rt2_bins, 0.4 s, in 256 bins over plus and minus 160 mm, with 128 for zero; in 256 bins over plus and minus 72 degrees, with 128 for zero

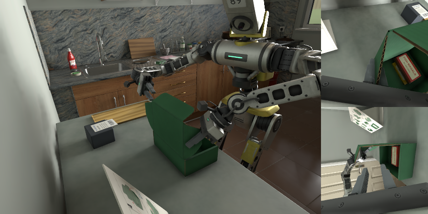R 461 -197 211, 19 94 -28, 14 -31 -94, 30. L 532 135 147, 52 -47 -71, -67 -75 0, 2. Base. Camera 924 536 549, -52 -74 -42, -80 59 -6

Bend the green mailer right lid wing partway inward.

0 137 113 111 92 87 166 178 128 128 128 128 128 128 254 128 128 128
